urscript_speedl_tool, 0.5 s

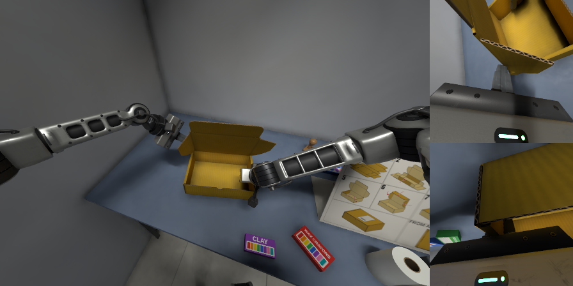R 147 522 322, 1 88 48, -100 -3 9, 9. L -97 394 405, 66 73 19, -51 62 -60, 0. Base. Head -4 45. Camera 543, 0 70 71, 100 0 0

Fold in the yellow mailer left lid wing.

speedl(in_tool([-0.001, -0.001, 0.001, 0.00, -0.01, -0.01]), a=5) # right
rq_move(240) # right
speedl(in_tool([-0.038, -0.081, 0.080, -0.03, -0.31, -0.31]), a=5) # left
rq_move(254) # left
set_base([0.000, 0.000, 0.000])
set_head([0.00, 0.00])
